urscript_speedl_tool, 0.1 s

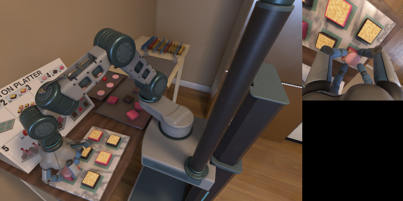R -276 594 281, 0 100 0, -52 0 -85, 49, tips 0 -35 157, 34 0 157, 0 33 157, -34 0 157. Base. Camera 645, 3 66 75, 100 -5 0

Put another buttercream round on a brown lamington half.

speedl(in_tool([0.000, 0.000, 0.000, 0.00, 0.00, 0.00]), a=5)
rq_move(161)
set_thumb([0.000, 0.000, 0.000])
set_index([0.000, 0.000, 0.000])
set_middle([0.000, 0.000, 0.000])
set_ring([0.000, 0.000, 0.000])
set_base([0.000, 0.000, 0.00])
